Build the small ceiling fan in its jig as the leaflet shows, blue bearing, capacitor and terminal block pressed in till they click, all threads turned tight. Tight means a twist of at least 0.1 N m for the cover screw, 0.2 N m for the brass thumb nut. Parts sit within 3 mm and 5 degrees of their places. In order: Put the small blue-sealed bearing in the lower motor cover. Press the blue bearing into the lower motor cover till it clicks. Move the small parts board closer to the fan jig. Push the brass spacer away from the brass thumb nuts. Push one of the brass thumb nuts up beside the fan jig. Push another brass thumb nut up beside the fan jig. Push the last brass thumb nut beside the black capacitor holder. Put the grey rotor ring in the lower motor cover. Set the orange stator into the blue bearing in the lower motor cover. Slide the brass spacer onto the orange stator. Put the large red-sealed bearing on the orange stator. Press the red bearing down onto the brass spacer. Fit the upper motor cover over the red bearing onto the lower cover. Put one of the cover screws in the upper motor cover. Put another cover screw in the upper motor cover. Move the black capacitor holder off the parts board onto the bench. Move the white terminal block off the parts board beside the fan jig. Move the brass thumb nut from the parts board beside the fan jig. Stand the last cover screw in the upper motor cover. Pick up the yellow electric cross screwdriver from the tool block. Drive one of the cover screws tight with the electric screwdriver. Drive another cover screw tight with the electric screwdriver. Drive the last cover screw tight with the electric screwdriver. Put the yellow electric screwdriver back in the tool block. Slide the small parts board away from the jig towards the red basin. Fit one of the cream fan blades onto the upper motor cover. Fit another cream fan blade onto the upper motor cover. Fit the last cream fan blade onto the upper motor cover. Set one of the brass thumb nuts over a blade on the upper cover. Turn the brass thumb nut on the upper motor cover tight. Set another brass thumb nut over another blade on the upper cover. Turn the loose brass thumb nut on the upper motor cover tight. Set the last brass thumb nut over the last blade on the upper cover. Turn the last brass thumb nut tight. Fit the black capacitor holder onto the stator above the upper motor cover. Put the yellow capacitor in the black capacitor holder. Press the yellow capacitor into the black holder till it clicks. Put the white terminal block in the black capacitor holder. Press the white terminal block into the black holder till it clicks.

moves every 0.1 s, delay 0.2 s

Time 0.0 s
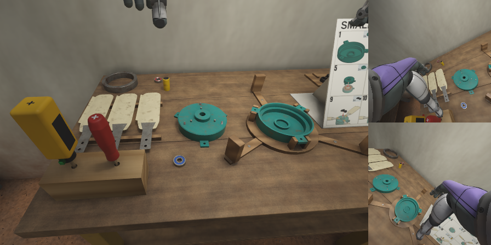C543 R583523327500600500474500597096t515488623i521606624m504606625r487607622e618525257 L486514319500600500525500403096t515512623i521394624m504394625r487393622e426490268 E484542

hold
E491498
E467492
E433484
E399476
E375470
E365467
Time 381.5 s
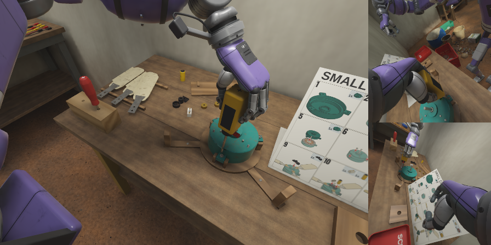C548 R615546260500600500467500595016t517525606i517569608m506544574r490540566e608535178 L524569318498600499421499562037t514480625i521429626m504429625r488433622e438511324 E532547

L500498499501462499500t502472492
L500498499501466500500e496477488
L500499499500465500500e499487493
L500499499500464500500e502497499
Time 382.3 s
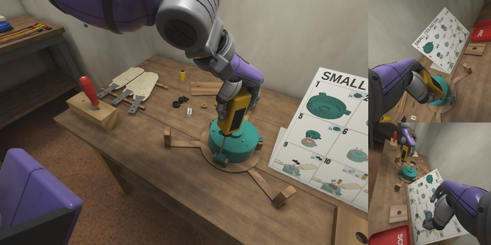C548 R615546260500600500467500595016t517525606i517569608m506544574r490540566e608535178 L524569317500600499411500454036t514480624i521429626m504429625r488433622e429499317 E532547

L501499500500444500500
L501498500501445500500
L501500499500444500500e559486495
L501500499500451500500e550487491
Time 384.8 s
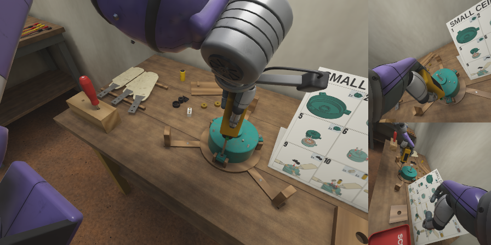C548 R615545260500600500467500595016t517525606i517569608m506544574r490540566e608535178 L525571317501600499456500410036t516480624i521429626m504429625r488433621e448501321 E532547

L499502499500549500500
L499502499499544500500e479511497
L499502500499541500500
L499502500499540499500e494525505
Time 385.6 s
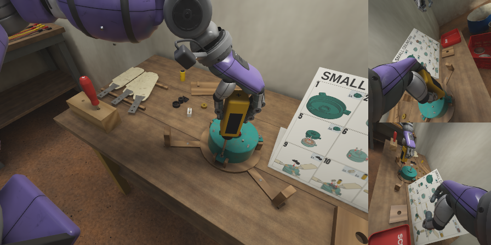C548 R615546260500600500467500595016t517525606i517569608m506544574r490540566e608535178 L524571317500600499402500519036t516480624i521429626m504429625r488433621e427517323 E532547

L499502500499556501500t500472492i499517495r501502500
L499502500500557500500
L499502500500556500500e550505506
L499502500500556501500t500471491m501509497e551496502
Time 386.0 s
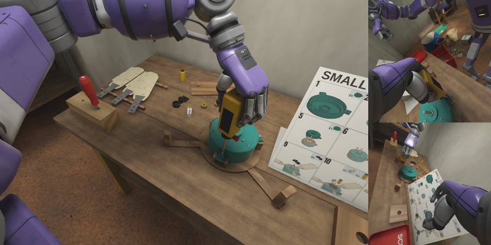C548 R615545260500600500468500595016t517525606i517569608m506544574r490540566e608535178 L523571317499600500443500582036t516480624i520429626m504429625r488433622e439526327 E532547

L500502501500555501500t501469491i500518495m501510497
L500502501500556501500t501468490e549495496
L500502501500555501500m500510497r500503499e542482492
L500502501501555501500t501469491e537468489
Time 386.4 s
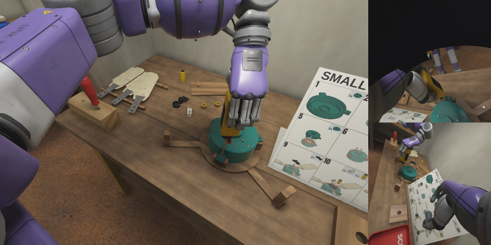C548 R615546260500600500467500595016t517525606i517569608m506544574r490540566e608535178 L523571317500600500519500598036t515480624i521429625m504429625r488433622e458527328 E532547

L501502501501555500500e532461485
L501501501501551501500e526466485
L501501501501542501500e518476488
L500501501500529501500
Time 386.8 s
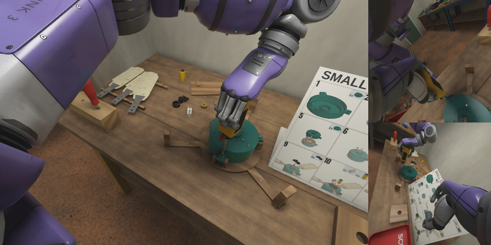C548 R615545260500600500467500595016t517525606i517569608m506544574r490540566e608535178 L523571318501600501583499556036t515480625i521429625m504429625r488433622e474515323 E532547

L500501500500514500500
Lt501470491r501502500
hold
hold
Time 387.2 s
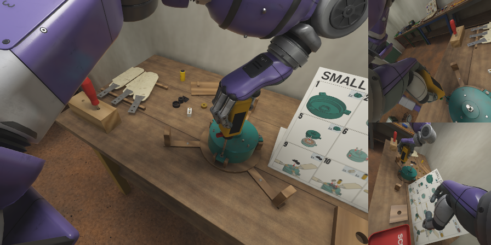C548 R615546260500600500467500595016t517525606i517569608m506544574r490540566e608535178 L523571318501600501597499525036t515480625i521429625m504429625r488433622e478510320 E532547

L500497500
L500493500500497500500
L499491500500486500500e498494499
L499493499500473500500e494497501
L499496499500460500500e489501504
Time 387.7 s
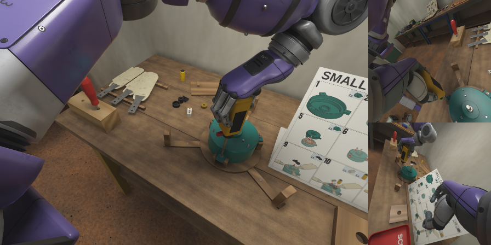C548 R615546260500600500467500595016t517525606i517569608m506544574r490540566e608535178 L523570318501600501596499528036t515480624i521429626m504429625r488433622e478509320 E532547

L500499499500450500500t501471492i499517496m500509498r500503499e481502506
L500499499500446500500
L500498499500445500500e465502508
L499499498499446500500t501473492i500517495
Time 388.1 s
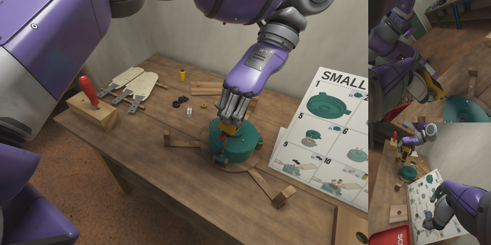C548 R615545260500600500467500595016t517525606i517569608m506544574r490540566e608535178 L523569317500600502563499578036t515480625i521429626m504429626r488433622e473509321 E532547

L500499498499445499500t500474493i500516495
L500499498499444499500t500476494i500515496m501508497e448506504
L500498499500445499500
L501499499500445500500
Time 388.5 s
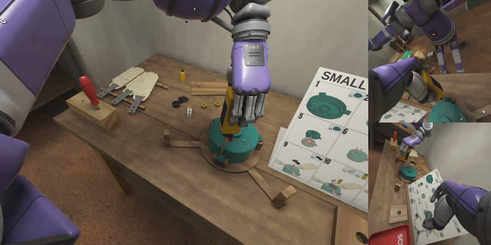C548 R615546260500600500467500595016t517525606i517569608m506544574r490540566e608535178 L523569317499600500489499599036t515480624i521429626m504429626r488433622e458510325 E532547

L502499499500445500500t501473493
L501499499500445499500t501471492i499516496m500509497
L501498499500447499500t501470491i499517495
L501498499500454499500t501469491
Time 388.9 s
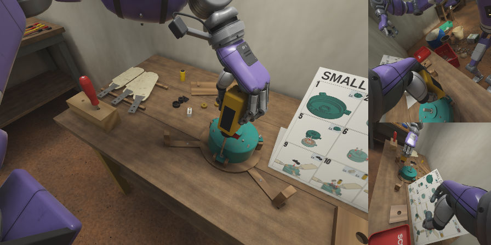C548 R615546260500600500467500595016t517525606i517569608m506544574r490540566e608535178 L524569317498600499421499562037t515481625i521429626m504429625r488433622e438510324 E532547

L502498500500461499500
L501498500500465499500t501471491e497477488
L501499500500466500500e500487494
L501499500500464500500e502498500
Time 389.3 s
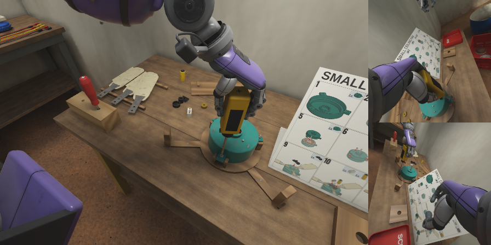C548 R615546260500600500467500595016t517525606i517569608m506544574r490540566e608535178 L524569317500600498400500503036t515480625i520429626m504429625r488433622e429501318 E532547

L501499500500464500500e506506505
L501499501500459500500t502470491e513513510
L501499501500452500500m500510497e525518515
L501498502500446499500i500518495e538509513
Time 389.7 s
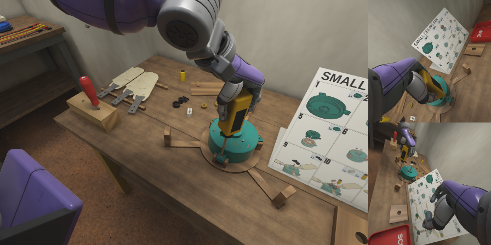C548 R615546260500600500467500595016t517525606i517569608m506544574r490540566e608535178 L524569317500600498411499454036t515480624i520429626m504429625r488433622e430499317 E532547

L501498502500444499500
L501499501500445500500
L500499500500445501500e558486495
L500499501500450501500t502471492i499517495m501509497e550487492
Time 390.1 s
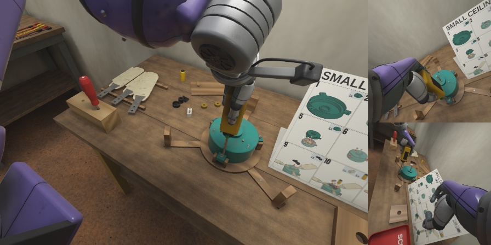C548 R615546260500600500468500595016t517525606i517569608m506544574r490540566e608535178 L524569317503600498467499405036t515480624i521429626m504429625r488433622e444502322 E532547

L499499501500459501500e539489490
L499499500500473501500
hold
hold
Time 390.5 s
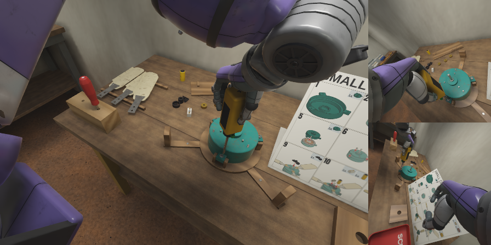C548 R615546260500600500467500595016t517525606i517569608m506544574r490540566e608535178 L524569318502600500532499405036t515480624i521429626m504429625r488433622e463497319 E532547

hold
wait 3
L499502499500499501500
L499505498
L499507498
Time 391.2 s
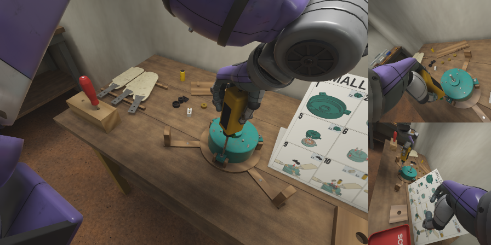C548 R615545260500600500467500595016t517525606i517569608m506544574r490540566e608535178 L524568318502600500536499407036t515480624i521429626m504429625r488433622e466497318 E532547

L500506499499502500500
L500504500499513500500
L499503500500527500500
L499503500500541500500e465502505
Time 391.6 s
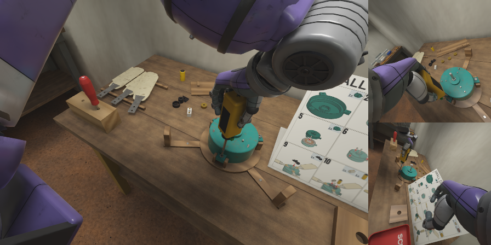C548 R615546260500600500467500595016t517525606i517569608m506544574r490540566e608535178 L524571317501600500537499407036t515480624i521430625m504429625r488433622e467498319 E532547

L499503500499550501500
L498503500499554501500e446511504
L498503500500555500500
L498503500500555500500t502469491m500509497e445520499
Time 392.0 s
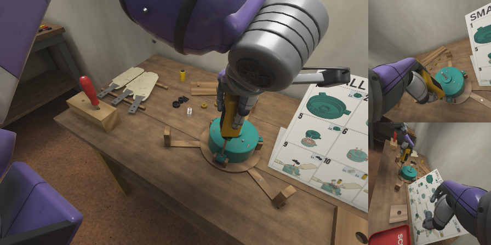C548 R615546260500600500467500595016t517525606i517569608m506544574r490540566e608535178 L524571317500600499485499401036t515481624i521430625m504429625r488433622e454499321 E532547

L499503500500556500500
L499503501499551500500
L499503501499545500500e478512497
L500503501499543500500
